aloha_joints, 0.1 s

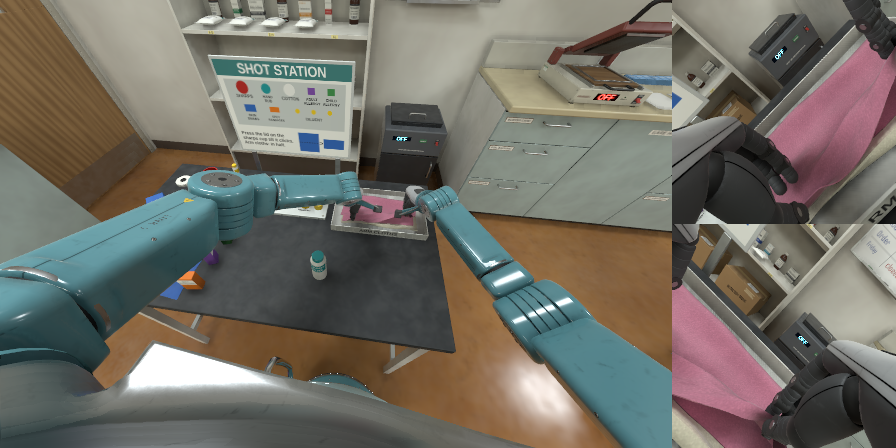R joints 52 7 -44 52 13 -44 29, 669 -103 55, 17 2 -99, 97 15 17, 0, tips 15 37 125, 21 50 126, 4 49 126. L joints 74 8 -98 51 44 -49 67, 628 69 42, -2 0 -100, -100 -2 2, 20, tips 15 -29 124, 22 -65 125, 5 -64 125. Torso joints 359. Base. Camera 125 17 609, 61 14 -78, 22 -98 0
[1.287, 0.131, -1.712, 0.895, 0.769, -0.850, 1.176, 0.21, 0.015, -0.029, 0.124, 0.022, -0.065, 0.125, 0.005, -0.064, 0.125, 0.899, 0.116, -0.764, 0.913, 0.235, -0.766, 0.498, 0.00, 0.015, 0.037, 0.125, 0.021, 0.050, 0.126, 0.004, 0.049, 0.126, 0.359, 0.000, 0.000, 0.000]

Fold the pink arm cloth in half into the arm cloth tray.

[1.266, 0.115, -1.712, 0.859, 0.760, -0.829, 1.172, 0.27, 0.015, -0.026, 0.124, 0.022, -0.068, 0.126, 0.005, -0.067, 0.125, 0.899, 0.116, -0.765, 0.913, 0.235, -0.766, 0.498, 0.00, 0.016, 0.051, 0.121, 0.020, 0.041, 0.122, 0.005, 0.045, 0.124, 0.359, 0.000, 0.000, 0.000]
